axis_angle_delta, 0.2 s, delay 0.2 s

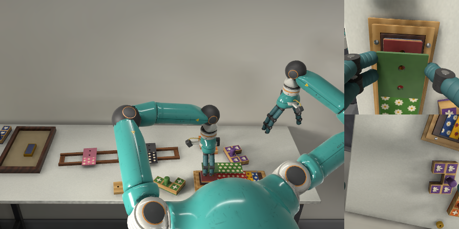R 378 -391 213, 0 1 -100, 0 100 1, 126, tips 0 -75 146, 12 74 147, -12 74 147. L 387 -87 81, -4 -2 -100, 94 -33 -3, 51, tips 0 34 145, 12 -34 146, -12 -34 146. Base. Camera -578 433 1063, 77 -30 -57, -35 -94 2

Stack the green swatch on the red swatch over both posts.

right position: 0.0 0.0 0.0
left position: 0.0 0.0 -1.7; gripper: 3.7; thumb: 0.0 -1.2 -0.3; index: 0.0 0.9 -0.1; middle: 0.0 0.9 -0.1
base: 0.0 0.0 0.0
